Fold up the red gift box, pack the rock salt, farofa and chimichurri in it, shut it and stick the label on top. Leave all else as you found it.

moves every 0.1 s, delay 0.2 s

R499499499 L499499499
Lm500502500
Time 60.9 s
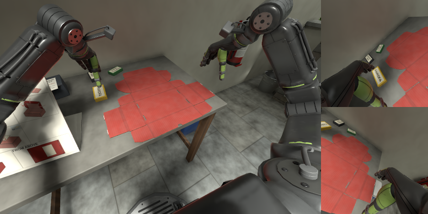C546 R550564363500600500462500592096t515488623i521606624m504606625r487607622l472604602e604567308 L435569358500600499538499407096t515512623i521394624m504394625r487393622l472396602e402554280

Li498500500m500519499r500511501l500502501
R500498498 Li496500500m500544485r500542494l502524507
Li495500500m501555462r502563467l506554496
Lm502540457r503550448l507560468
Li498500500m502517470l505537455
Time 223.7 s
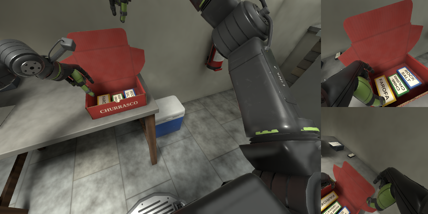C546 R460520380477597504442482579026t515517624i515575625m506543573r490540565l478539559e540521327 L426577352538591515537500407050t515498625i515411625m506457575r490460566l479461560e379543255

R475512507499512505500t500500501i500502501m500500501r500500501l501500501 L487499494505500487500t500496500
R489505503 L494499496t500497500i500503500m500500499e496504491
R500500501500501501500t500498500 Lt500493500i500508500m500500497r500499498l500500498e499497497
R504499500 Lt500499500i500502500m500500499r500499500l500500499
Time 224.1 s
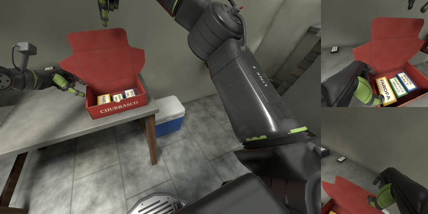C546 R445525385470595507463482591022t515521625i515572626m506543574r490540566l479539559e527522324 L418577348559577524538500407042t515493624i515416625m506457575r490460566l479461560e373551243

L502499500500500500500i500497500m500500501l500500501
Lr500500501l500500501
hold
hold
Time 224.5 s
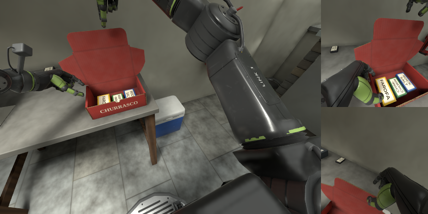C546 R445525385469595507463482591024t515519624i515574626m506543574r490540566l479539560e526522324 L418576348559577524537500407038t515490625i515419625m506457573r490459566l479461559e372550243

R502500500 L502499500
hold
hold
hold
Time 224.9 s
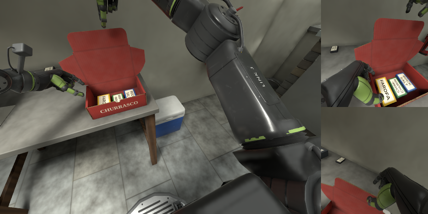C546 R445525385469595507463482591024t515519624i515574626m506543574r490540566l479539560e526522324 L419576348559577524537500407040t515491624i515416625m506456574r490459566l478461560e372550243

R500507500499501500500t500502500i500498500 L501506499
R498516502t500507499i500493499m500500499r500500499l500500499 L501514499
R496520503499500499500t500505500i500495500m500501500r500501500l500501500e498507503 L500517499
R495518503t500507499i500492499m500500499r500500499l500500499 L499516499
R496514501499500500500t500502500i500497500m500500501r500500501l500500501 L500514499
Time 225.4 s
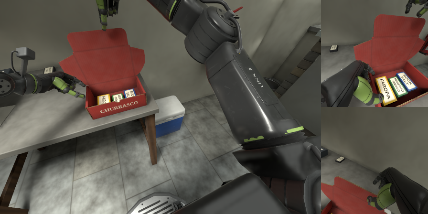C546 R444530386470595506464483592018t515523624i515570625m506543574r490540566l479539559e526525325 L418581348560577524537500407040t515491624i515416625m506456574r490459566l478461560e372553243

R498510500t500503500i500495500 L501510499
R500504500i500496500 L501505499
R502501500t500503500i500495500 Lt499499500
Rt500503500i500495500r500500499
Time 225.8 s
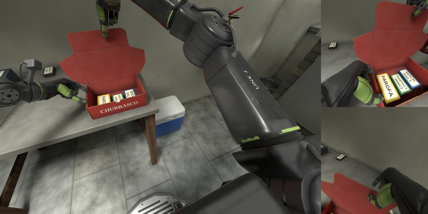C546 R443536387470595505463484592013t515527624i516565625m506543574r490540566l479539560e526527326 L418586348560577524538500407040t516491625i515416625m506456574r490459566l478461560e372555242

Rt500504500i500496500l500500499
Ri501495500 Lt498500500
Rt499504500 Lt497499500
Rt499504500
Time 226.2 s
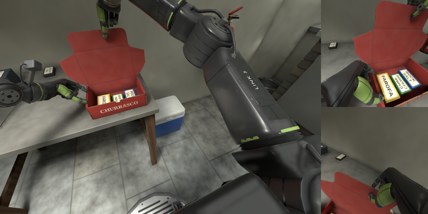C546 R443536387470595505464484592006t515530624i516559625m506543574r490540566l478539560e526527326 L418586348560576524537500407040t517491624i515416625m506456574r490459566l478461560e372555242

Rt500504500i500499500
Rt500504500 Li499500500
Rt500503499i500497499 Lt496499500
Rt501510497i502489496m500500498r500500498l501500499
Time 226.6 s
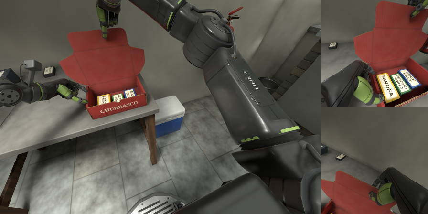C546 R443536387470595505464484592000t515534624i516556626m506543574r490540566l478539559e526527326 L418586348560576524538500407040t516491625i515416625m506456574r490459566l478461560e372555242

R502499499501500500500t502515494i503484493m500500497r500500497l501500497
R503499496507500503500t502521491i503480490m500500497r500500497
R505499491515500506500t503523489i504478488m500500497r500500497l501500497
R507500486521500508500t502523490i503477488m500500497r500500497 Lt496499499
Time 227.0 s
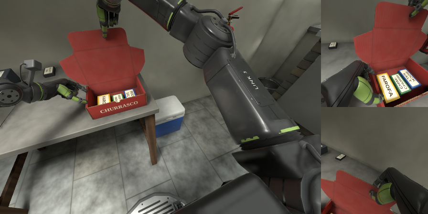C546 R443537387470595506464482592000t516538623i518551624m506544572r490540563l479539557e529528328 L418586348560576524537500407040t516491625i515416625m506456574r490459566l478461560e372555242

R508502484524500510500m500500497r500500497l501501498
R508505484525500511500m500500497r500500497l500500498
R507508484526499511500m500500497l500500498e529521506
R507512486527500510500t502521490i505476487m500500497r500501498l500500498e524526505 Lt496499500i501500500
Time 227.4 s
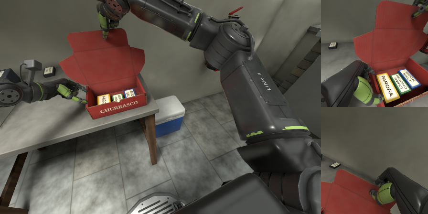C546 R444537383460586532467455583000t516540623i517552624m506544569r490540560l479539555e543532331 L418586348560576524538500407040t515491624i515415625m506456574r490459566l478461560e372555242

R506516488527500510500e515535506
R505520491526500511500t502520491m500500497r499501498l500501499e511540505
R504523494526500511500
R503526497527501510500 Lt496500500
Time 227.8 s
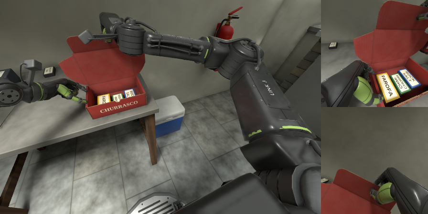C546 R446540377447556564479418554000t516541622i516553625m506544565r490541558l479540552e554546334 L418586349560576524538500407039t515490624i515415625m506456574r490459566l478461560e372555243

R502526499526501510500m500501499r500502499l500501499e496543500
R501526501525501510500t501517492e494537498 Lt496501500
R501523501522501508500t501514494i504479490
R501513502510501503500t500506498i501492497r500499500
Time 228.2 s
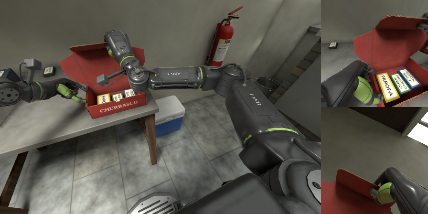C546 R447545375440517578494402517000t516542622i516553625m507544563r490542556l478541551e554563334 L418585349560576524538500407040t515490624i515415625m506456574r490459566l478461560e372554243

R500502503497501499500t501500500i500501500m500499500l500499501
R500492503489501496500t501498500i500503500
R501489503485500494500t501501500i500499500 L501501499
R501488503484500493500t500498500i500500499 L497496497
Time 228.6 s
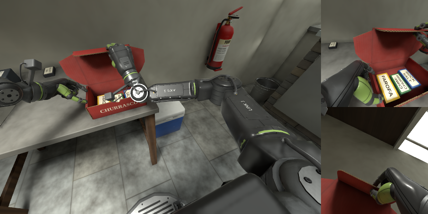C546 R447548375440508580498400508000t516541622i516556625m507544563r490541556l478541551e553565334 L418586349560576524538500407040t515491624i515415625m506456574r490459566l478461560e372555243

R501488502484500493500t500495500i500503499m500500501r500500501 L491489494t498498500i500503500
R501488501485500493500t499490501i499509499m500499505r500499502l500500503e502475501 L479479493502498498500t501493500i500507500m500500499r500500499
R502487500485500494500m500500504r500499506l501499503 L468473494503497496500t503485499i501515499m500500497r500500497l501500497
R503485499485501494500t499490501i499509500m500500507r500499504l501498503 L461470497503496494500t502498500i500502500m499500500r500501500l501500500
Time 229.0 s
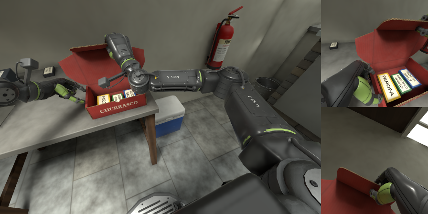C546 R447545376441529576489405528000t516539622i516559625m507544563r490541557l478540552e555559334 L416584347560577524538500407039t512490624i515416625m506456574r490459566l478461560e371554241

R504485498485500494500t500492501i500505501l501499504 L460469500503495493500t501495500i500506500m500500501
R509483495485499495500t500492501i500505501m500500505r500500502e507471496 L466466508503493493500t500503500i499497500r500500502
R518482494485499496500t500494501i500504501l500501503e513474495 L476464516504493493500t500499500i499501500e504492510
R532484502483497499500i500502500m500500502r500500502l500500502e529483492 L489461526505493492500e506488521
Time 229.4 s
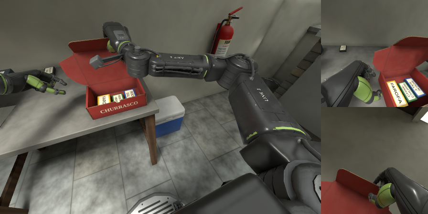C546 R448541375445550567481415548014t515527624i515569625m507543570r490540562l479539556e556549334 L400572346564570531543500410027t515482624i516424625m506457574r490460565l479461559e370553235

R545487514480495504500t500497500i500502500m499500502r500500502e543491489 L498459533505492492500t500500501
R554493525477494507500r500500502e548498486 L504470528503494494500t501495500i501505500r500500499l500500499
R556497529475493509500m500500501r500500502e545500484 L504482516502496497500t500499500i500501500r499500500l499500500
R549503529474494510500e533504487 L501492506l499500500
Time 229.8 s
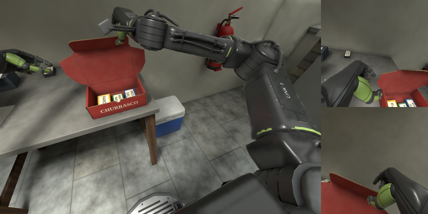C546 R461535376443566550477430567022t515521624i515573626m506543574r490540564l478539559e568540331 L393556357568560542553500415026t515482624i515425625m506456574r490460566l479461560e373549243

R537509528473495510500 Ll500500501
R524518528472497510500 Ll501500500
R514525528471500510500
R505531527471501510500
